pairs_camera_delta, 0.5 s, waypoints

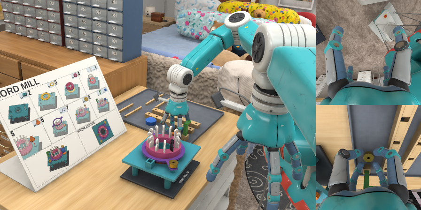R 63 91 1228, -6 89 45, 97 -6 25, 36, tips 0 -25 123, 25 0 123, 0 25 123, -25 0 123. L 159 114 546, -5 90 44, -9 -44 89, 126, tips 0 73 123, 73 0 123, 0 -73 123, -73 0 123. Base. Camera 1380, 5 -90 -44

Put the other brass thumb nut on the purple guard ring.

R: position x=-1 y=+7 z=+4 grip=-4 thumb thumb_x=+0 thumb_y=+4 thumb_z=+0 index index_x=-4 index_y=+0 index_z=+0 middle middle_x=+0 middle_y=-4 middle_z=+0 ring ring_x=+4 ring_y=+0 ring_z=+0 | L: position x=+0 y=+0 z=+0 rotation rx=+0.0 ry=+0.0 rz=+0.1 | base forward=+0 left=+0 turn_left=+0.0
